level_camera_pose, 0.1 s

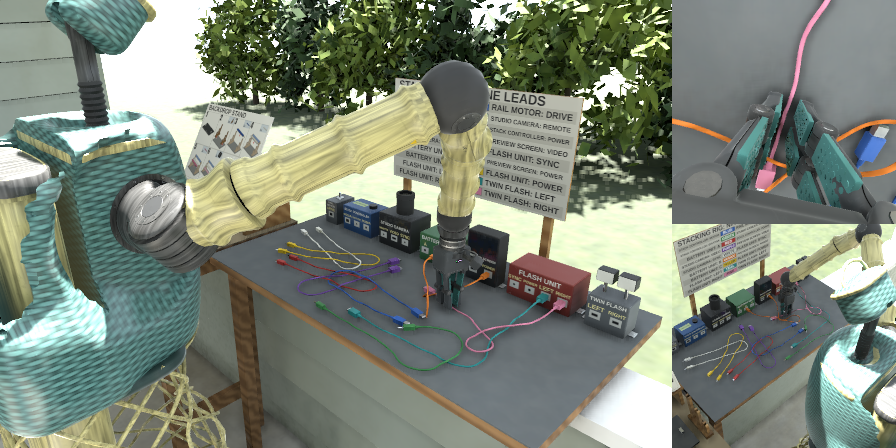R 276 715 1215, 0 100 0, -88 0 -48, 16. Base. Camera 739, -1 38 92, 100 2 0
R569679554500600500412500452016 B500500500

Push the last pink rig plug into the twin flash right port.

R569680554500600500412500452016
